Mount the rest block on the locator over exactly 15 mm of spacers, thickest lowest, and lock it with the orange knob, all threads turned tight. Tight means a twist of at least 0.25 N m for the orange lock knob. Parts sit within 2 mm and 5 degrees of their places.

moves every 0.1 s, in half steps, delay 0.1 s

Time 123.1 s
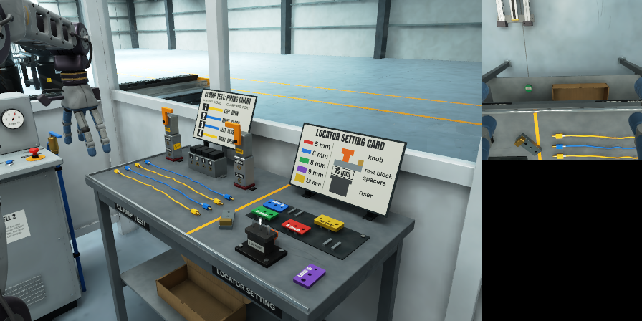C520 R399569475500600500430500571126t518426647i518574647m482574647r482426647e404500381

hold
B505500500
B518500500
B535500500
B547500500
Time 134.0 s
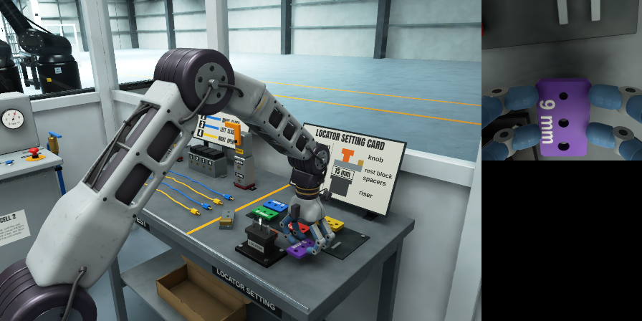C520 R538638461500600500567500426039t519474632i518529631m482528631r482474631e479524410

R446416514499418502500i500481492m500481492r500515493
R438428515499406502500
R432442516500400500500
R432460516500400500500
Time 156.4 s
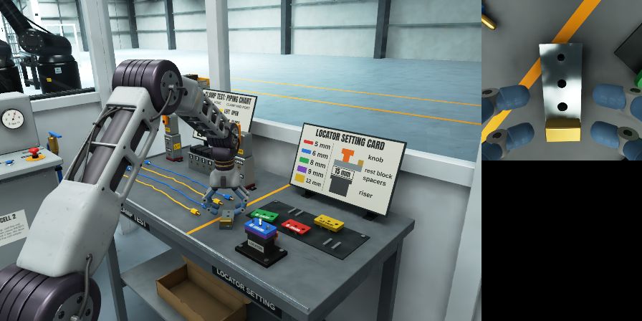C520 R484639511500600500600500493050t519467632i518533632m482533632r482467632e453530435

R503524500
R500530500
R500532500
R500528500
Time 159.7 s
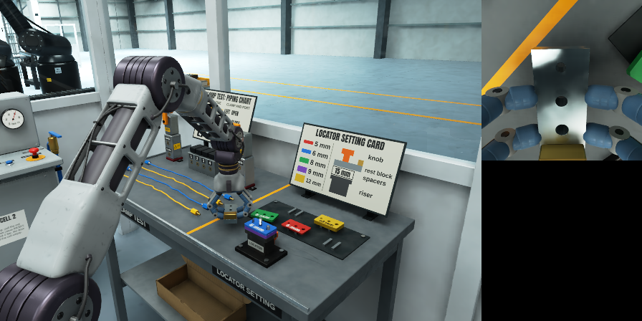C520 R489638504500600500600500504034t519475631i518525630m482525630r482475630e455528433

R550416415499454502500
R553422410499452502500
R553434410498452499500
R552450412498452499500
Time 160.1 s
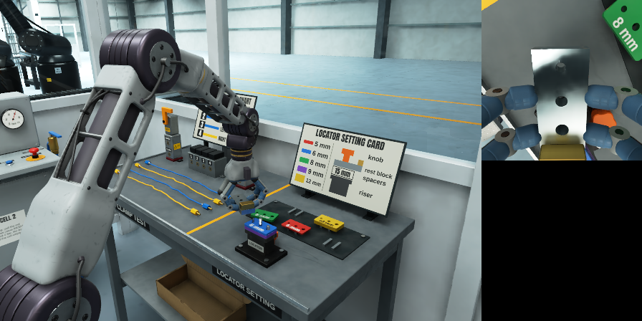C520 R499622487500600500593500537034t519475631i518525630m482525630r482475630e456516417

R551464414497452500500
R546484425499458502500
R537500438500468500500
R524510458498478499500
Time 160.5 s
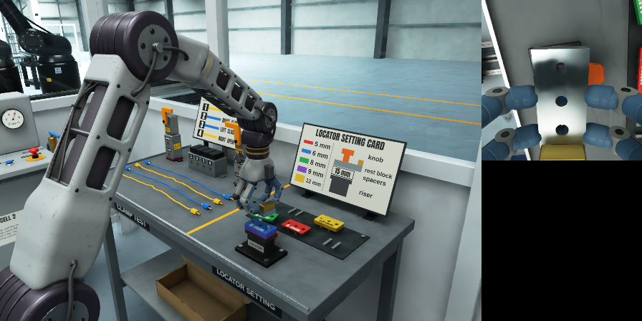C520 R509617470500600500577500564034t519475631i518525630m482525630r482475630e457509405

R516514474498486499500
hold
R501502496500498500500
hold
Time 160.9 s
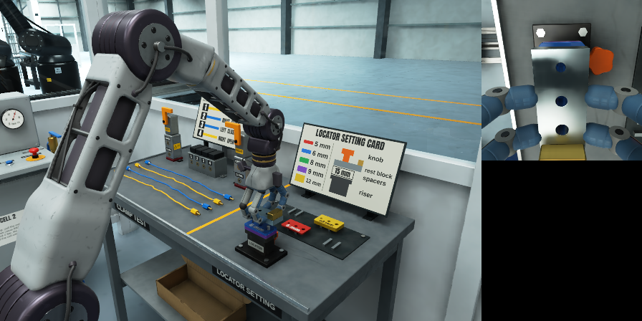C520 R512620465500600500571500571034t519475631i518525630m482525630r482475630e459509403

hold
R502498501
R502502501
R502510501499500502500
R500514500
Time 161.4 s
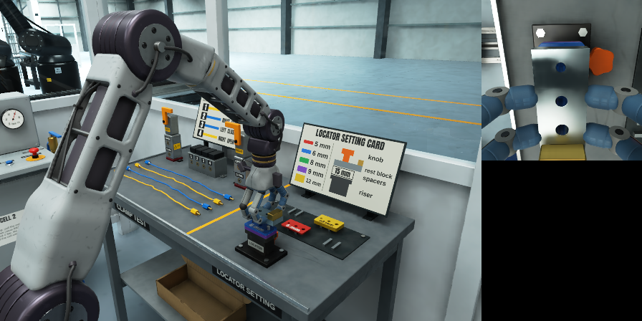C520 R512620465500600500571500571034t519475631i518525630m482525630r482475630e459509403

R500518500
R498516499
R500518500
R500516500
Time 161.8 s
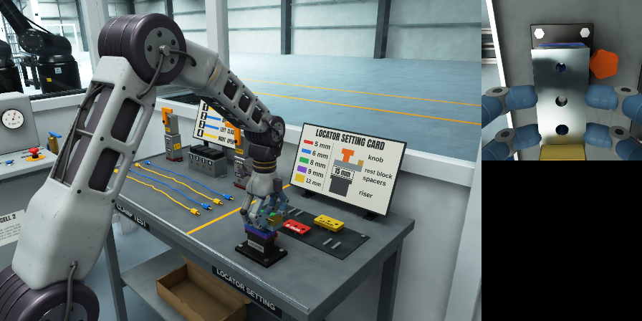C520 R512624465499600500571501571034t519475631i518525630m482525630r482475630e460510405

R499512502
R499506502
hold
hold
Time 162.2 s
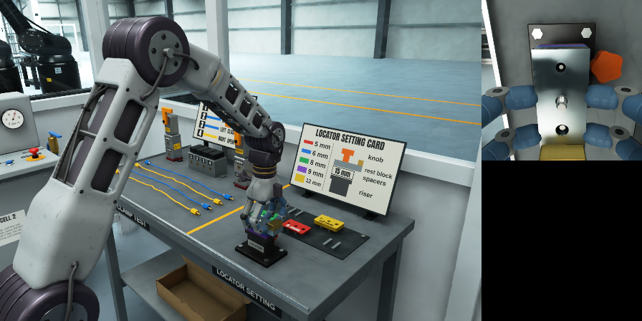C520 R512627465499600500571501571034t519475631i518525630m482525630r482475630e461511406

hold
R498500499t500508496i500488495m500488495r500512495
Rt500503499i500496499m500496499r500504499
Rt500499500i500500501m500500501r500500501
R499500502500500500500i500501500m500501500r500499500
Rt500499500
Rr500499499
Rt500497500i500502500m500502500r500497500
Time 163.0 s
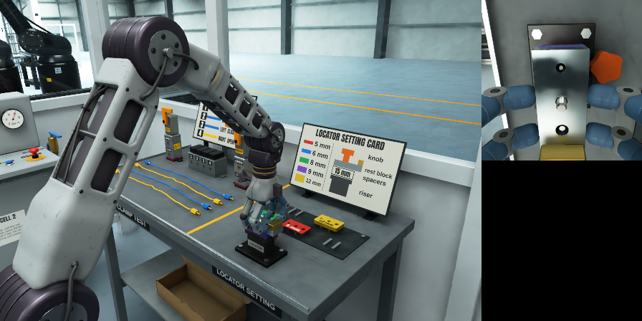C520 R512627465499600500571500571038t519473631i518527630m482527631r482473631e461511406

Rt500494500i500505500m500505500r500495500
Ri500505500m500505500
Rt499498500i500503500m500503500
Rr500499500
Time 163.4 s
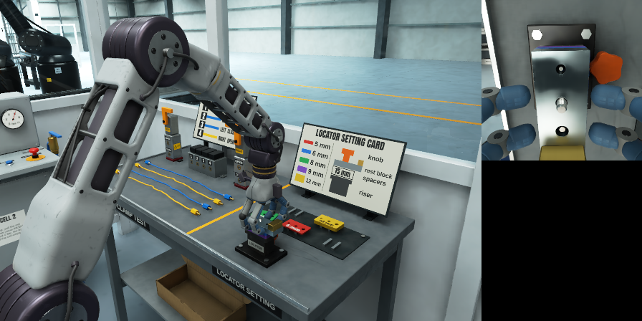C520 R512627465499600500571501571047t519468631i518531630m482531631r482469631e461511406

R501492498
R501480498
R500464500500502500500
R500452503500506500500t500501500i500498500m500498500r500502500
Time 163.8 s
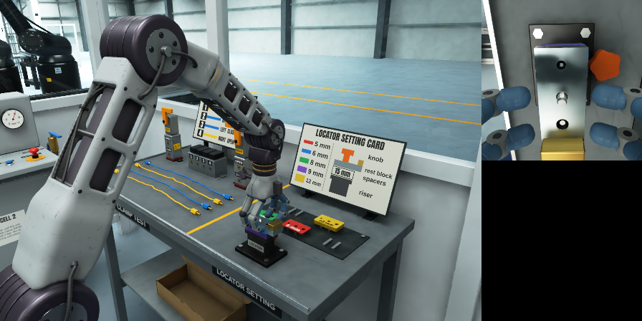C520 R512625465499600500571501571048t518468631i518532630m482532631r482468631e461511405

R501452506500518500500t500504500i500495500m500495500r500505500
R505464511500534500500
R509480519497554500500t500504500i500496500
R510492524497572500500t500503499m500498499r500503499
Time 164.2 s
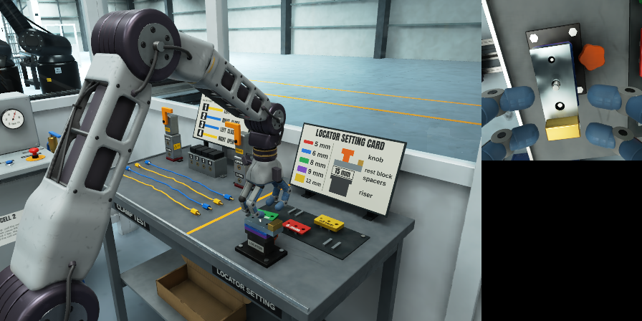C520 R512616467499600500582500557040t518472631i518528630m482528631r482472631e459509403

R511500530497584500500t500505498i500494498m500493498r500507498
R511500530498590499500t500499500i500499500m500499500r500501500
R514502529498592499500t500499501i500501501m500501501r500498501
R512502528498592499500r500497501
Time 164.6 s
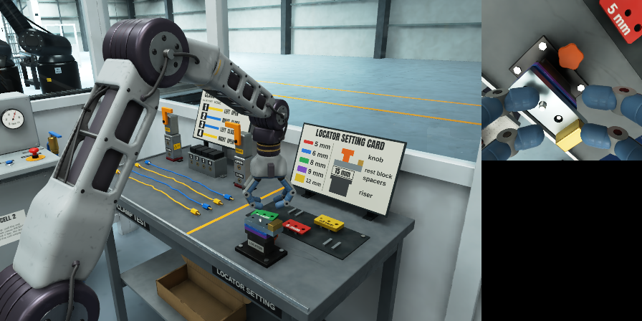C520 R515616473499600498600501499034t518474630i518524630m482524630r482476630e461512407

R512512528497588500500
R510524527498582499500
R509544521498566499500
R507558515498546499500
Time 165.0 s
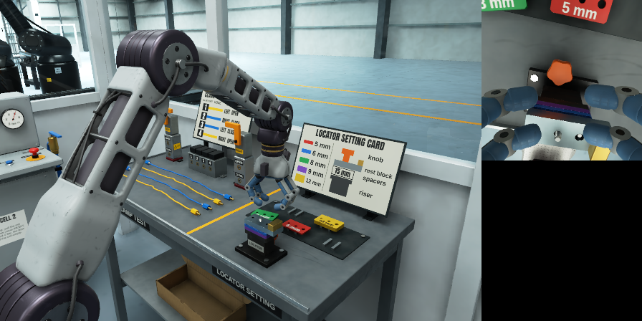C520 R517619478498600498581501441037t518474631i518526631m482526631r482474631e464516412

R504564508498526499500
R500560503
R499544502
R500530500
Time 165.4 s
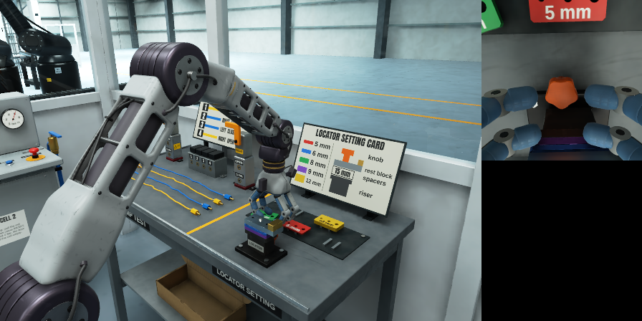C520 R518632480498600497570500429037t518474631i518526631m482526631r482474631e468522417

hold
R500504500
hold
hold
hold
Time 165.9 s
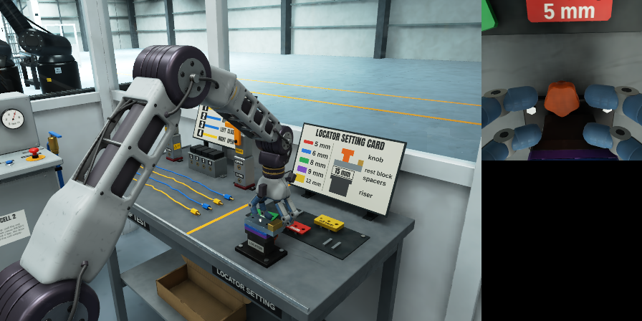C520 R518634480498600497571500429037t518474631i518526631m482526631r482474631e469523418

R501508498
R500516497
R500524497
R497528498
R498532496
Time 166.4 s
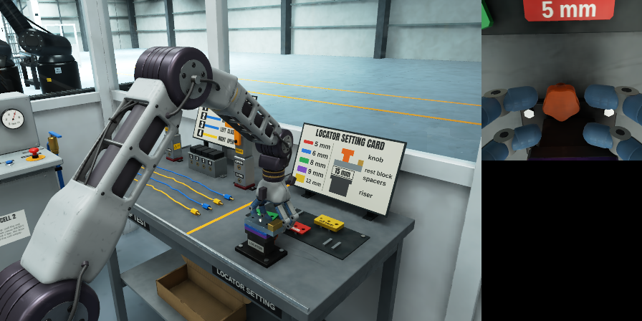C520 R518637479498600497571500429037t518474631i518526631m482526631r482474631e469524419

R498530496
R497522498
R498512499
hold
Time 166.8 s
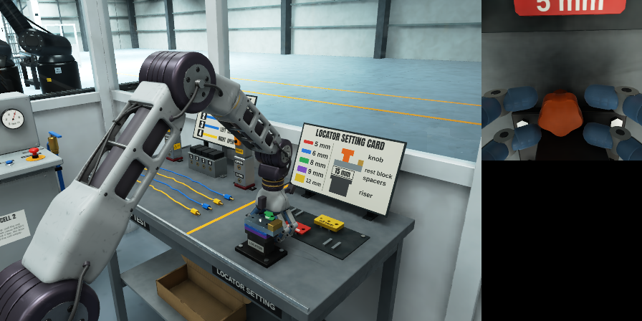C520 R517643479498600497571500429037t518474631i518526631m482526631r482474631e470526421

R500502500
Rt500503500i500498500m500498500r500502500
Rt500507500i500495500m500495500r500505500
Ri500495500r500508500
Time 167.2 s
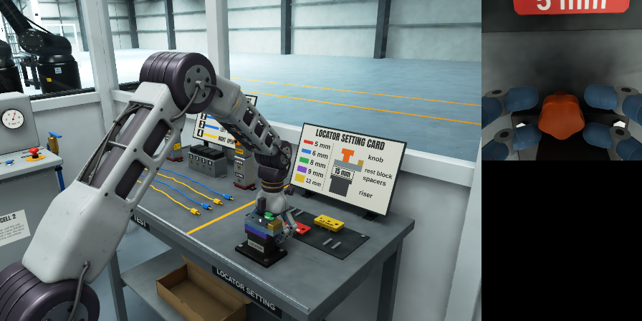C520 R517644479498600497571500429034t518475631i518525631m482525631r482475631e471526421

Ri500495500m500495500r500505500
Ri500495500m500495500r500505500
Rt500501500i500495500m500495500r500504500
Rt500502500
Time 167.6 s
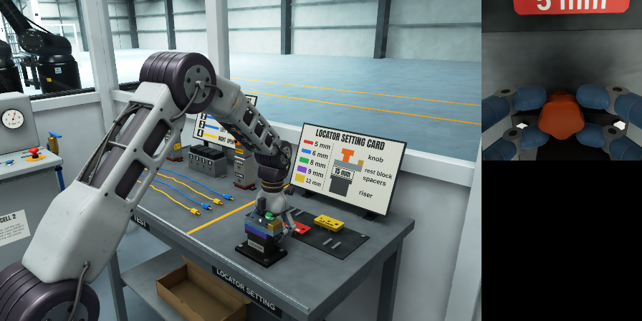C520 R517644479498600497571500429022t518481631i518519631m482519631r482482631e471526421

Rt500501500i500499500m500499500r500501500
Rt500500498i500497498m500498498r500503498
Rt500502497i500494496m500495497r500505497
Ri500494497
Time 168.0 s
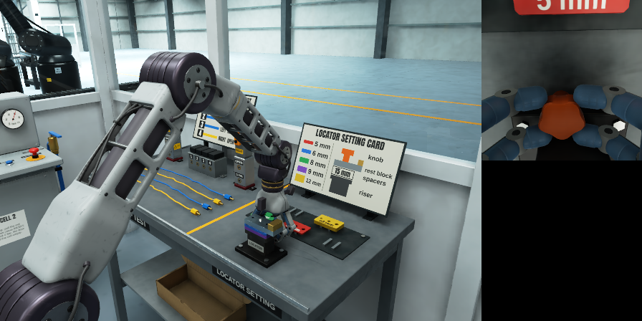C520 R517644479498600497571500429020t518481630i518517630m482516630r482484630e471526421

Rt500504499i500494498m500495499r500505498
Rm500496499
hold
hold
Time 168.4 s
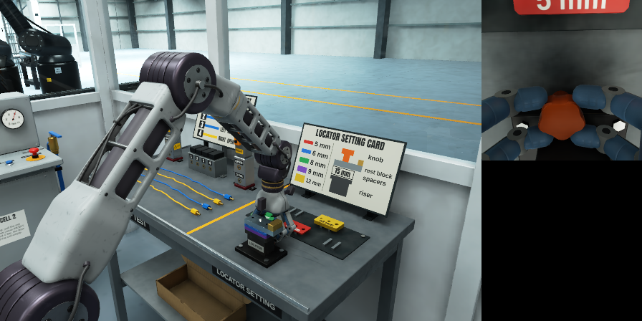C520 R517644479498600497571500429019t518482630i518517630m482514629r482485630e471526421

R500494500t500503499
R502484501
R503468502m500497499r500504499
R505454503
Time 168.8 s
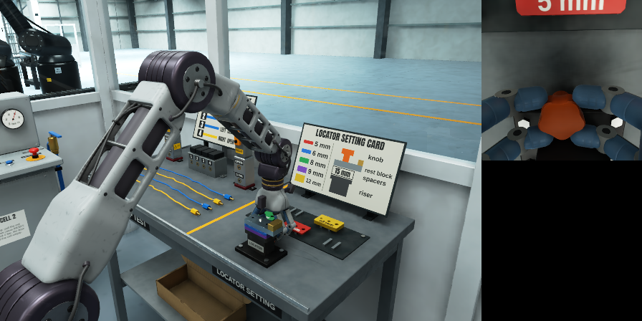C520 R517642479498600497571500429019t518482630i518517630m482514629r482485630e470525420

R505436503
R502426501500498500500i500495498
R498420499500488500500t500502499m500498499r500503499
R495422497502474501500
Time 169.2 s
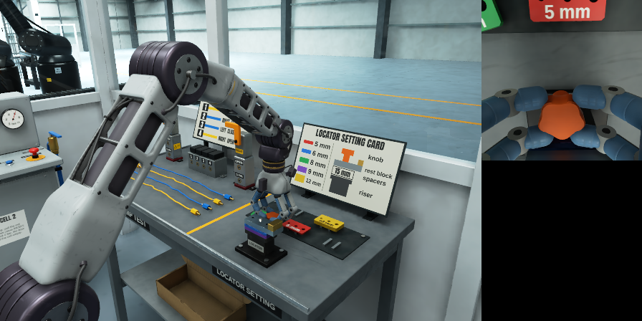C520 R518628479498600498572500430019t518482631i518517631m482514630r482485630e468521417

R493434493500450503500i500496498
R492448490500430503500
R493466493502416501500
R493480493503408502500
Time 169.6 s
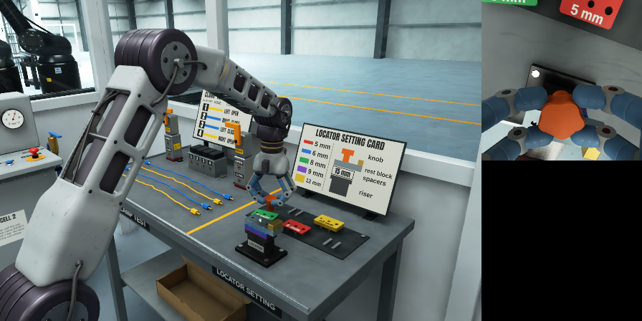C520 R517615478498600498593501464019t518482631i518517631m482515630r482485630e464516412

R493492493500404503500i500495498m500497499
R494496491500404503500t500503499i500494498
R494500491502404501500
R494500491503404502500r500504498
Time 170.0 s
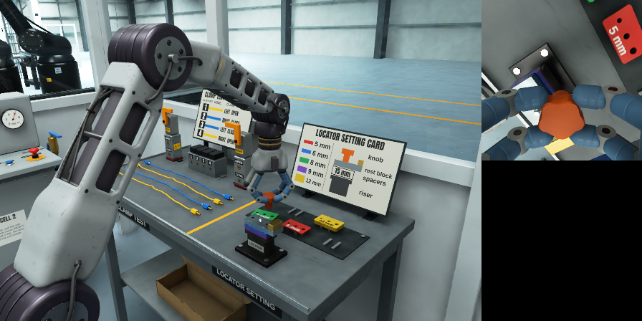C520 R515613476498600498597502523019t518482631i518517631m482514630r482485630e462514410

R495500494503404502500t500502499i500495498
R495500494502404501500m500498499r500503499
R494500491502404501500i500496498
R494500491502404501500
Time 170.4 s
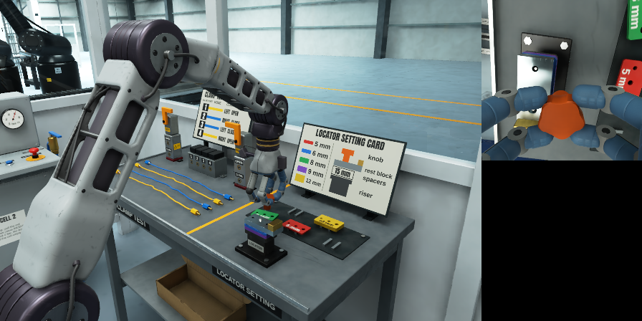C520 R514613475499600499552502585019t518481631i518516631m482514630r482485630e461512408

R494498491502404501500
R493500493502404501500r500502499
R493500493502404501500m500499499
R495500494500404500500
